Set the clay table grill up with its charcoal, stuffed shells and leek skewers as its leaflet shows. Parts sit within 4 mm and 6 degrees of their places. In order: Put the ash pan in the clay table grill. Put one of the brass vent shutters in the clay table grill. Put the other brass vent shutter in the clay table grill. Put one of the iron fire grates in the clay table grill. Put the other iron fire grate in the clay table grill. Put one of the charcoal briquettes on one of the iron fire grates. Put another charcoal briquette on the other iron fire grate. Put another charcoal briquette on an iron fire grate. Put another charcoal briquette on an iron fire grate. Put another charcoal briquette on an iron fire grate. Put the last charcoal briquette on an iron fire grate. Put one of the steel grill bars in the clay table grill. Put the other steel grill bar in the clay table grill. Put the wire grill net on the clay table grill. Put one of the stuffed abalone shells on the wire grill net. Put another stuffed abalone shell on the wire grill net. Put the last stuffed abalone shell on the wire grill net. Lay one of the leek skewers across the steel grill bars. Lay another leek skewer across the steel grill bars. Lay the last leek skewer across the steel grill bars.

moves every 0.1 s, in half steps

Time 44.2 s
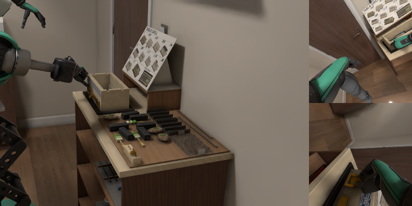C520 R409655748561575525462499593000t515536624i516557625m507545563r490543556l478541551e406602632 L329581782500600499415499447096t515512623i521394624m504394625r487393622l472396602e244568731

R502510499
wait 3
Rt501507498i501494498
Rt500499500i500499500
Ri500501500
Rt500499500i500501500
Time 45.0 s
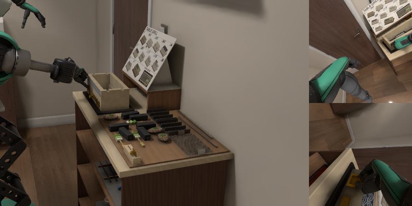C520 R409656748561575525462500593002t516534624i516558626m507545563r490543556l478541551e406603632 L329581782500600499415499447096t515512623i521394624m504394625r487393622l472396602e244568731

Rt500498500i500502500
Rt500497500i500503500
Rt499493500i499506500m500498503r500498504l500500502
Rt499492500m500499503r500499503l500499503
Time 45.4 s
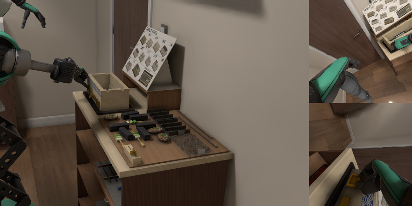C520 R409656748561575525462500593004t516533624i516561625m507545564r490543557l478541551e406603632 L329581782500600499415499447096t515512623i521394624m504394625r487393622l472396602e244568731

Rt499492500i499505500m500499507r500498507l501498506
Rt499493500i499505500m500500505r500499504
R497498499t500499500i499504500r500500504l500500503
R492494497t500502500m500500502r500500502l500500502
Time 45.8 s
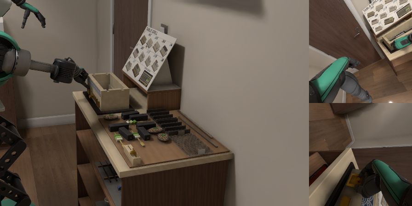C520 R409656748561575525462500593014t515525624i515566625m507544570r490541563l479540557e406603632 L329581782500600499415499447096t515512623i521394624m504394625r487393622l472396602e244568731

R483486490i500501501m500500502r500500502
R472474479i500499500m500500502
R479470459i500498500m500500502r500499501l500500501
R495472435m499500502r500499501
